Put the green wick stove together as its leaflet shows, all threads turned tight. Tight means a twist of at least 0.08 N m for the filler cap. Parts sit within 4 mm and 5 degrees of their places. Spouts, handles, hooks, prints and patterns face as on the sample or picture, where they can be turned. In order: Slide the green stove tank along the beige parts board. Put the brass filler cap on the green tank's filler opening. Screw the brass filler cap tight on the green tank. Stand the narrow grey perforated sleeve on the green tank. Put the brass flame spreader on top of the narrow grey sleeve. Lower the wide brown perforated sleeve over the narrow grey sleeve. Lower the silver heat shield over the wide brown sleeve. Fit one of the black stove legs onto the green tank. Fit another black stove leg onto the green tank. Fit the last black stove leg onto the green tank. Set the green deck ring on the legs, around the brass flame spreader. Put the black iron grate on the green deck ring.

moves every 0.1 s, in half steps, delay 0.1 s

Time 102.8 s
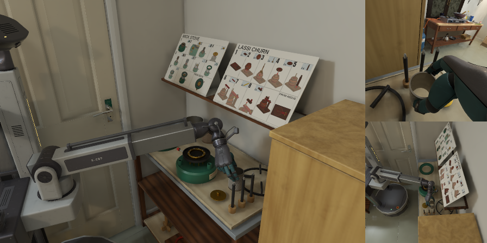C526 R553683493547588490481499402060t515508623i524583623m506583623r492529565l484530556e509644520

R466458532500466500500
R466458532500466500500
R464458532500466500500
R464458532502466500500
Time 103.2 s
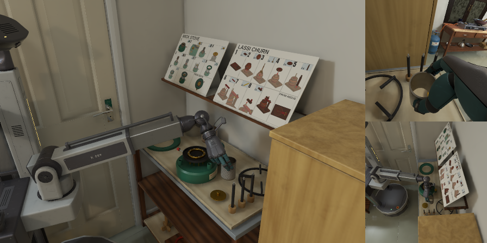C526 R545674501548588502506499400060t515508623i524583623m506583623r492529565l484530556e494636521

R464460534502464500500
R464462534500464500500
R464464534500466500500
R464466534500466500500
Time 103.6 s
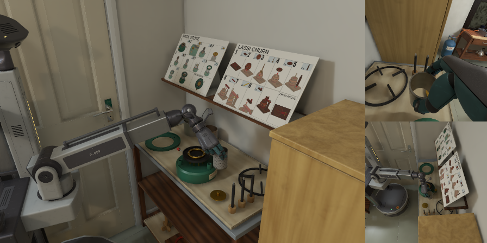C526 R537665508545588515532500405060t515508623i524583623m506583623r492529565l484530556e480629520

R464468534500466500500
R464472536500466500500
R462474537502464500500
R462478537502464500500
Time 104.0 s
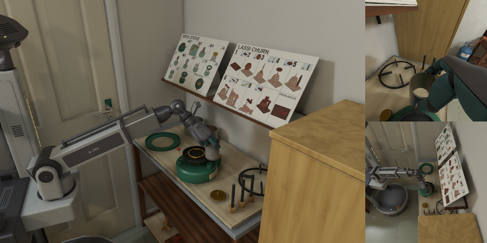C526 R529658517540588526555500417060t515508623i524583623m506583623r492529565l484530556e469624519

R461480539500466500500
R459486539500466500500
R459490539502466500500
R464498536502468502500
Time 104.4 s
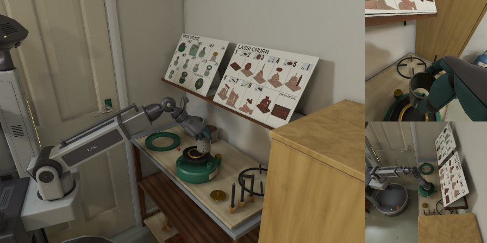C526 R521655525533588535573500431060t515508623i524583623m506583623r492529565l484530556e459621517

R470512532500474502500
R478524524500480500500
R486528514502488500500
R494526506502494500500
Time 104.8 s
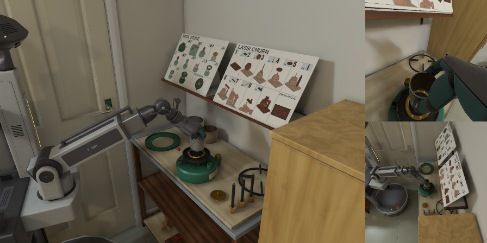C526 R513658532525588541585500448060t515508623i524583623m506583623r492529565l484530556e453623517

R500516502
hold
R502502498500500502500
hold
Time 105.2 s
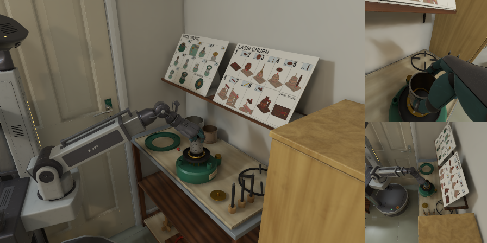C526 R512660533524588542586500450060t515508623i524583623m506583623r492529565l484530556e452626516

hold
R502510498500500502500
R502518498500500504500
R502520498
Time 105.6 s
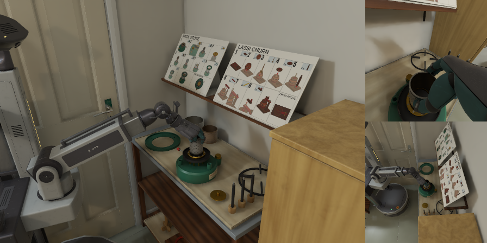C526 R512662533523588542586502450060t515508623i524583623m506583623r492529565l484530556e452626516

R502516498
R502514500
R502514500
hold
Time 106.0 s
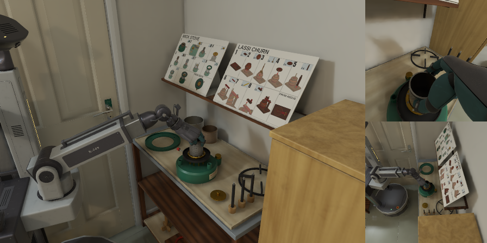C526 R512665533522588542586502450060t515508623i524583623m506583623r492529565l484530556e453629516

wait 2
Rt501510499i500494500m500495499r500500499
Rt499500500i500501500m500501500r500500501l500500501
Rt500499500r499500500l499500500
Rr500500499l500500499
Rt500499500i500501500m500501500r500500499l501500500
Rl501500500
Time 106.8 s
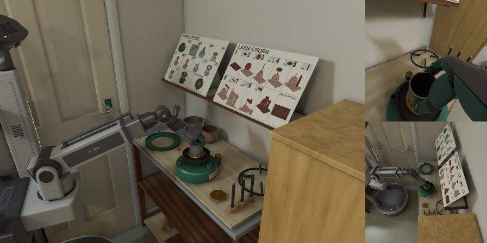C526 R512666533522588542586502450064t515506623i524585623m506584623r492529565l483530556e453630516

Rt500495499i500504500m500505500r500500501l500500501
Rt500494499i500508499m500509500r499501505l500499505
Rt500494499i500509498m500510500r499501506l499500508
Ri500506499m500507500l500500508
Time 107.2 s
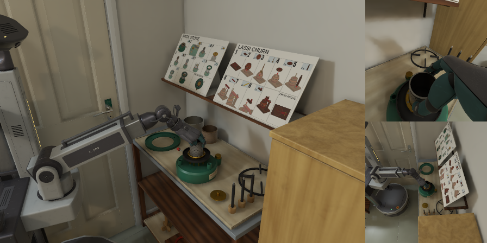C526 R512666533522588542586502450073t515502622i524590623m506589623r492529566l483530557e453630516

Rr500501503l499502508
Rr500501503
Rr500501503l500502505
Rr500501503l501501504
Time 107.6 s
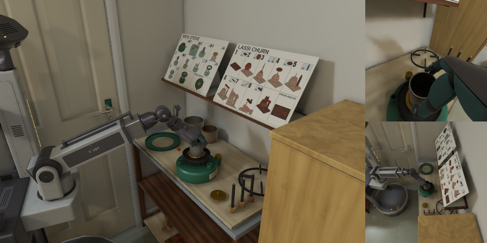C526 R512666533522588542586502450082t515499622i524596622m506596623r492530573l482531566e453630516

Rr500501503l500501502
Rl500501502
hold
R502494500
R502482500
R502468500
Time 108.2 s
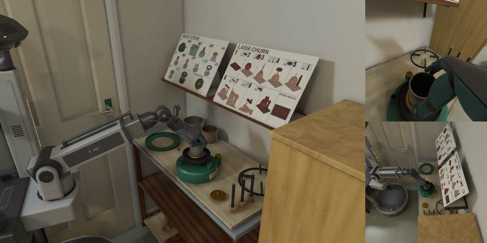C526 R512666533522588542586502450082t515499622i524596622m506596623r492532578l482532570e453629516

R502460498
R500462498
R502470500
R502482500
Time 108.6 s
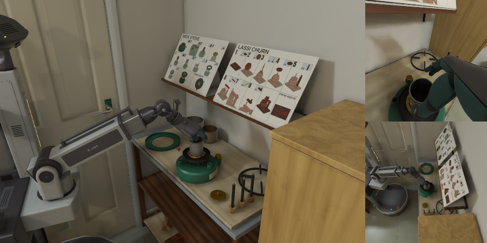C526 R512659532522588542586502450082t515499622i524596622m506596623r492532578l482532570e453623516

R502492500
hold
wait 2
Ri499500500
Rt500498500i497502499m499487499
